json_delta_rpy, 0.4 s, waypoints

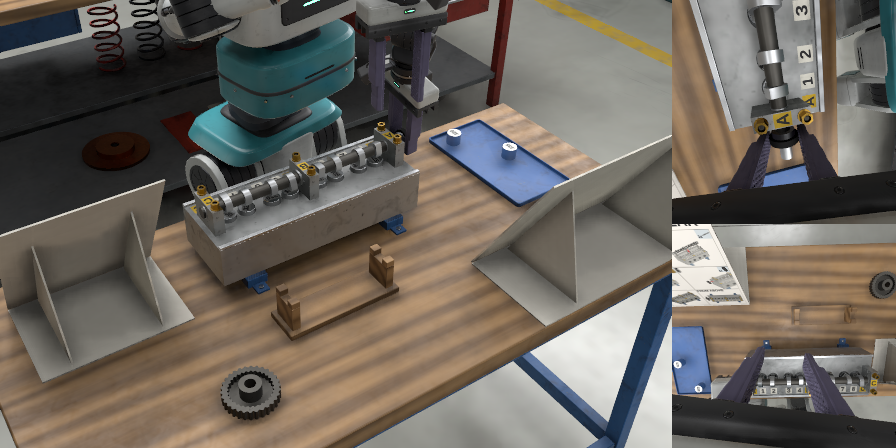R 480 -159 347, 0 0 -100, -37 -93 0, 58. L 351 17 129, -14 15 -98, -96 20 17, 40. Base. Camera 1214 -1028 995, -55 55 -62, 71 71 0

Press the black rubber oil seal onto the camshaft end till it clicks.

{"right": {"position": {"x": -0.1, "y": -1.0, "z": -0.1}}, "left": {"position": {"x": 1.8, "y": 5.6, "z": 1.0}, "rotation": {"roll": -1.2, "pitch": 0.0, "yaw": -0.1}, "grip": 0.00}, "base": {"forward": -0.1, "left": -0.2, "turn_left": 0.0}}
